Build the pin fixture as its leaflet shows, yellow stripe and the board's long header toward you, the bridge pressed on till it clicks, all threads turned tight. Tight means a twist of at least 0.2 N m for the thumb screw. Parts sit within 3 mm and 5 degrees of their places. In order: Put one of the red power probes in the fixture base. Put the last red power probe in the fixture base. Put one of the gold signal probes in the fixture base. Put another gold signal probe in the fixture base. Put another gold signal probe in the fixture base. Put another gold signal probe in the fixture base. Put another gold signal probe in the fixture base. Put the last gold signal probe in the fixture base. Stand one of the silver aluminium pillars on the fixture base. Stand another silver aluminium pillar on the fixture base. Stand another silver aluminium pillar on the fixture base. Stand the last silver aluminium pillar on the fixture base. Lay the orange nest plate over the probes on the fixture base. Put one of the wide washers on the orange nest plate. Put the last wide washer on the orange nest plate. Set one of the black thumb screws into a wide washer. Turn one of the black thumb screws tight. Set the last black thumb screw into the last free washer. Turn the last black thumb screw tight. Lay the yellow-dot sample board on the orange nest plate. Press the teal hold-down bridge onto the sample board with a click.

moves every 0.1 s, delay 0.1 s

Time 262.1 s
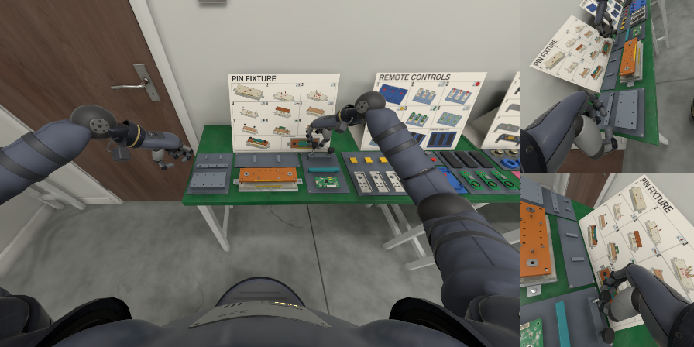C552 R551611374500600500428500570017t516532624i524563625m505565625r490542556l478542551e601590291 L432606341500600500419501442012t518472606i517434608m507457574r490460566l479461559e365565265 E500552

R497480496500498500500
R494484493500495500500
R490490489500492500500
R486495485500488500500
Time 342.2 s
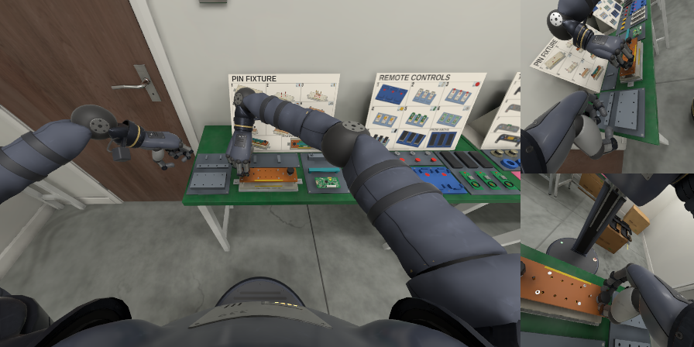C552 R485618345501600501459501409019t514528624i523562625m506562625r490540560l479540555e552564317 L432606341501600500419501442012t518472606i517434608m507457574r490460566l479461559e365565265 E500552

R501500500500556501500r500501498l500501498e563504495
R502500500500556501500t502512497r500501498l500501498
R501500500500553501500e547485492
R501500499500546501500
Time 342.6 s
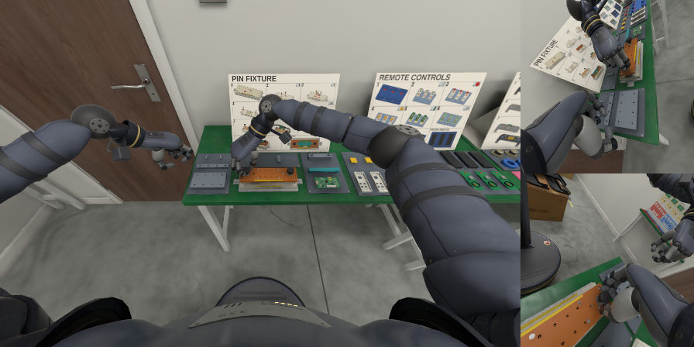C552 R485618346501600500403501477018t514529624i524562625m506562625r490541557l478541552e575562315 L432606341501600500419501442012t518472606i517434608m507457574r490460566l479461559e365565265 E500552

R501500499500540501500t503512497m500492497r499501499l500501499e523475495
R501500499500537500500
R501500499500535500500
R501500498500533500500r500502499e505495498 Le500501500
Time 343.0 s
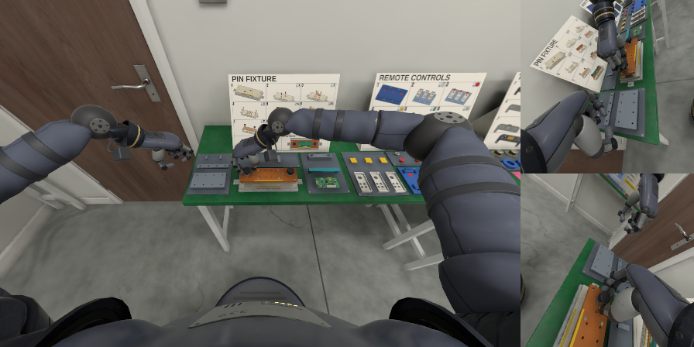C552 R485618345500600500405501533018t514529624i524562625m507562625r490542556l478542551e582552313 L432607341501600500419501442012t518472606i517434608m507457574r490460566l479461559e365565265 E500552

R501500498500534500500e504518498 Le500502500
R501501498500540500500e499530499
R501500498501547500500
R500500498501552499500
